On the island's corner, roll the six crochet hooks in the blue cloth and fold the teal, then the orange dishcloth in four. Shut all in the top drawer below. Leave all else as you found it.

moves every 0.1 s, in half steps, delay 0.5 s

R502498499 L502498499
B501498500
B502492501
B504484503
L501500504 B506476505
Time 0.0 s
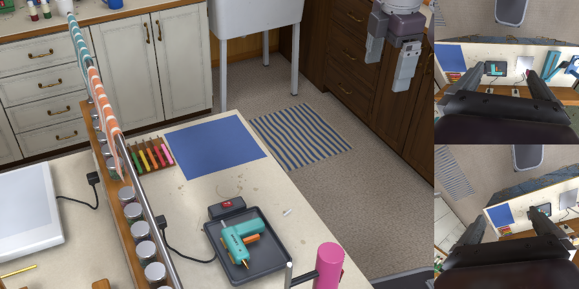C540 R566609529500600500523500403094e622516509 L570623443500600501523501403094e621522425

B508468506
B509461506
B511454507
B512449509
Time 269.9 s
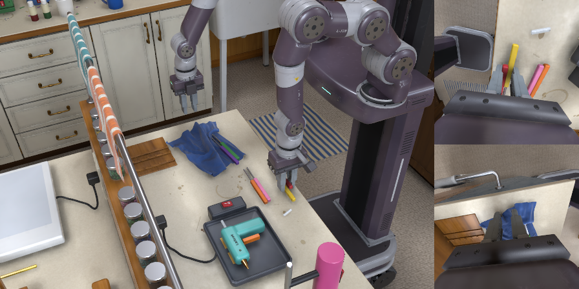C540 R465728564500600500593500537023e506617580 L534744490500600500407500462021e539617491

hold
hold
hold
hold
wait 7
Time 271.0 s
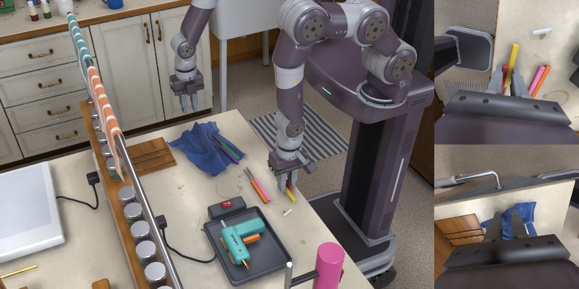C540 R465728564500600500593500537023e505617580 L534745490500600500407500462021e539618491

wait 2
L501498502
L501498502501502502510
L501498502501502502507
L503496500500500500500
L502488499
L502480499
L500476497
L501476494500500500495
L506484485
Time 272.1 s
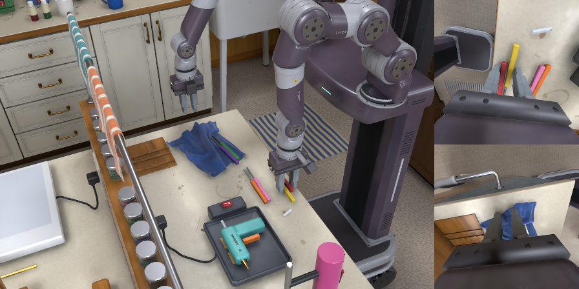C540 R465728564500600500593500537023e506617580 L534745490500600500407500463030e539618491

L510492477500500500495
L514496466
L518496455500500500495
L520498451
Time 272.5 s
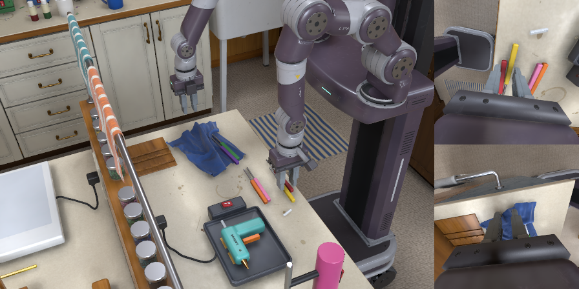C540 R465728564500600500593500537023e505617580 L534741489500600500407500463023e541613491

L517498451500500500496
L513496462
L509496473500500500497
L505500483
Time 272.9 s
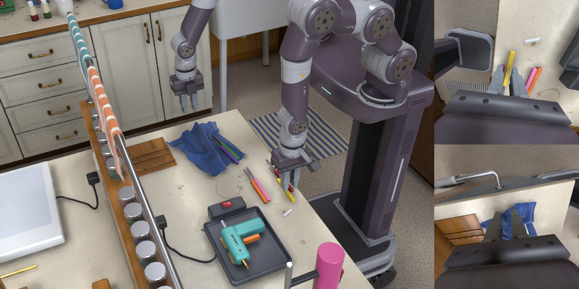C540 R465728564500600500593500537023e505617580 L536739484500600500407500463018e543613487

L502508490
L501514494
L502518499
L502516499
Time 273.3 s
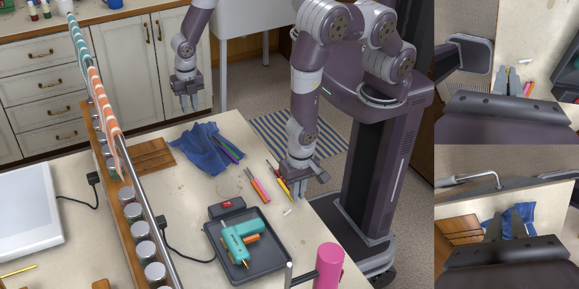C540 R465728564500600500593500537023e506617580 L540739474500600500407500463000e548613478

L502512499
L501504502
L499500506
L498498507
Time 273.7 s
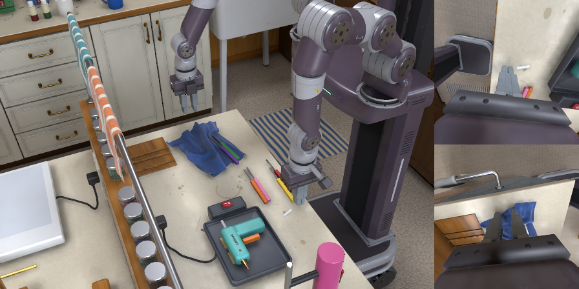C540 R465728564500600500593500537023e506617580 L541742472500600500407500463000e547616476

L498498510
L497498512
L497498515
L495498517
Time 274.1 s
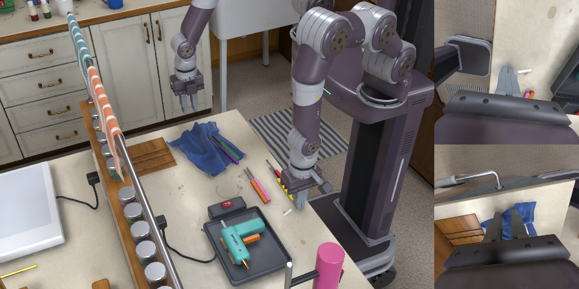C540 R465728564500600500593500537023e506617580 L541744472500600500407500463000e547618476

L495500519
L493500523
Re499502498 L492498525e495500522
L493498526e493500523
